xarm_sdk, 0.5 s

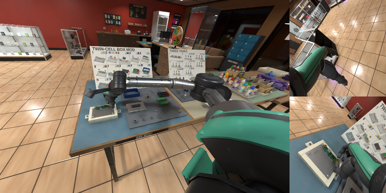R 535 -194 36, 5 -2 -100, 100 -2 5, 4, tips 18 33 105, 19 61 108, 7 44 72, -10 41 65, -21 41 59. L 477 360 297, 0 0 -100, -85 -53 0, 96, tips 15 12 123, 21 -106 124, 4 -106 125, -13 -107 122, -28 -104 102. Base. Head -40 30. Camera 131 -58 398, 58 -56 -59, -64 -76 9
right.set_servo_cartesian([535.0, -193.6, 35.8, 177.3, 1.0, 88.7])
right.set_gripper_position(37)
right.move_thumb(17.6, 33.2, 105.5)
right.move_index(18.9, 60.6, 107.6)
right.move_middle(6.7, 44.2, 72.3)
right.move_ring(-9.6, 41.2, 65.0)
right.move_little(-21.5, 40.6, 58.5)
left.set_servo_cartesian([477.2, 359.9, 297.3, -179.9, -0.1, -58.0])
left.set_gripper_position(850)
left.move_thumb(15.1, 12.0, 123.1)
left.move_index(21.1, -105.7, 124.2)
left.move_middle(4.0, -106.2, 125.3)
left.move_ring(-12.5, -106.9, 121.5)
left.move_little(-28.1, -104.4, 102.2)
base.move(0.0, 0.0, 0.0)
head.move(-40.3, 29.9)

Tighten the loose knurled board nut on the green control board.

right.set_servo_cartesian([534.9, -194.2, 35.8, 177.3, 1.0, 88.8])
right.set_gripper_position(1)
right.move_thumb(11.3, 40.0, 104.6)
right.move_index(24.2, 52.4, 106.2)
right.move_middle(6.6, 44.2, 72.4)
right.move_ring(-9.6, 41.2, 64.2)
right.move_little(-21.4, 40.6, 58.6)
left.set_servo_cartesian([477.0, 359.4, 297.6, -179.9, -0.1, -58.0])
base.move(0.0, -0.1, 0.0)
